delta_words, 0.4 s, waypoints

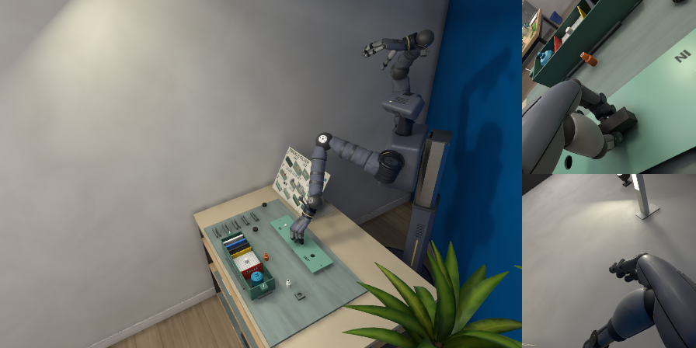R 491 393 1514, -62 73 29, -78 -60 -16, 96, tips 15 -12 123, 21 106 124, 4 106 125, -13 107 122, -28 104 102. L 81 1172 1199, 4 100 -8, 89 0 46, 11, tips 15 -31 125, 24 -57 125, 6 -57 125, -10 -40 66, -21 -39 59. Base. Camera 1219, -5 53 84, 100 10 0

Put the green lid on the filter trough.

R right 0 L up 6 close 11t503471488i497514494m499513493r500500495l501499495 B500500500
